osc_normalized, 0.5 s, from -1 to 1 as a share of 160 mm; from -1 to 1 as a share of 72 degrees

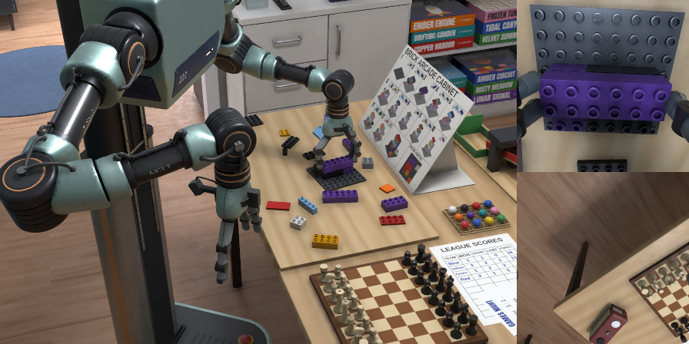R 349 -360 327, 0 0 -100, 0 100 0, 126, tips 0 -75 146, 12 74 147, -12 74 147. L 343 393 64, 1 -1 -100, -73 -69 0, 89, tips 0 55 145, 12 -52 147, -12 -52 147. Base. Camera 741 -1246 1107, -31 78 -54, 94 34 -3

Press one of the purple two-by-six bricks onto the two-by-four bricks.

[0.001, 0.002, 0.000, 0.000, 0.000, 0.000, -1.00, 0.000, 0.000, 0.000, 0.000, 0.000, 0.000, 0.000, 0.000, 0.000, -0.001, -0.002, 0.069, 0.000, 0.000, 0.000, -0.56, 0.000, 0.184, 0.004, 0.000, -0.153, 0.002, 0.000, -0.154, 0.002, 0.000, 0.000, 0.000]
